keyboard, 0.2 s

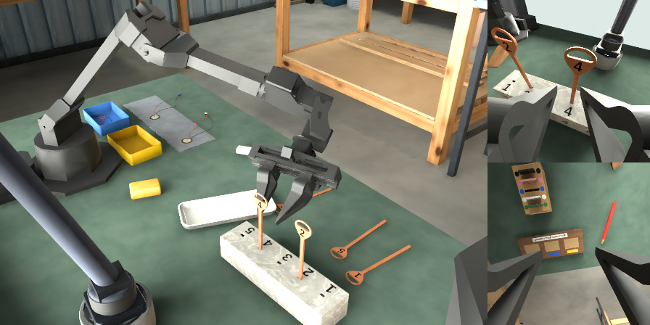R 390 361 271, -3 100 5, -51 -5 86, 66. L 28 464 575, -44 52 -74, -86 -1 51, 29. Camera 566, -2 54 84, 100 3 0

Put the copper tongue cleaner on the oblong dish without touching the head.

L> a5 f16 s6 x4
